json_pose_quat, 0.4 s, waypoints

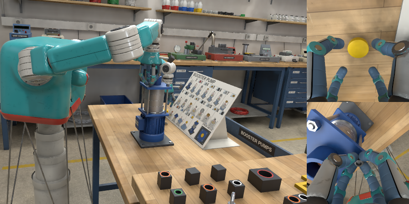R 435 -83 272, 2 5 -100, -97 -24 -3, 8, tips 0 -8 123, 11 0 123, 0 13 123, -10 0 122. L 552 360 54, 0 0 -100, 86 -52 0, 60, tips 0 37 123, 37 0 123, 0 -36 123, -36 0 123. Base. Camera 387 -1174 498, 6 96 -27, 100 -4 7
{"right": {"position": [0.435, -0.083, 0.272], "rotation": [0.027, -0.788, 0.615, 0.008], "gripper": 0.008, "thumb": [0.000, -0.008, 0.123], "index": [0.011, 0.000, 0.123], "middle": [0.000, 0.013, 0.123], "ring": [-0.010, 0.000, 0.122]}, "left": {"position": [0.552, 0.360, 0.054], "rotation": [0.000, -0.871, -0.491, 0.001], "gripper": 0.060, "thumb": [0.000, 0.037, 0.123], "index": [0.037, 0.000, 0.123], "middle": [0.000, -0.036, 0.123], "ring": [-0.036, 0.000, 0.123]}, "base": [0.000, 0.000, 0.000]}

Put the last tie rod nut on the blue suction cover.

{"right": {"position": [0.436, -0.085, 0.271], "rotation": [0.053, -0.439, 0.896, 0.040], "gripper": 0.000, "thumb": [0.000, 0.003, 0.116], "index": [-0.008, 0.003, 0.111], "middle": [0.001, -0.009, 0.109], "ring": [0.007, 0.003, 0.112]}, "left": {"thumb": [0.000, 0.036, 0.123]}}
